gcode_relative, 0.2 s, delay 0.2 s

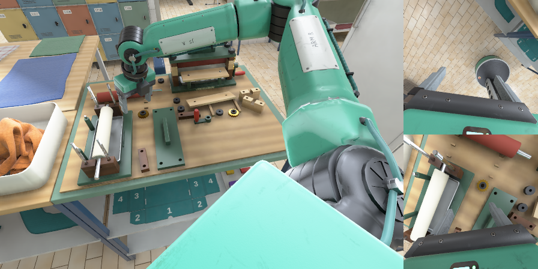R 636 -258 123, 26 7 -96, 9 -100 -5, 81. L 442 454 300, 0 0 -100, 0 -100 0, 110. Base. Head -44 47. Camera 112 -55 533, 49 -47 -74, -69 -72 0

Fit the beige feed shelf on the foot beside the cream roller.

T1 G91 G1 X-5.2 Y-55.2 Z-9.1 A0.2 B3.8 C15.2 S81.4
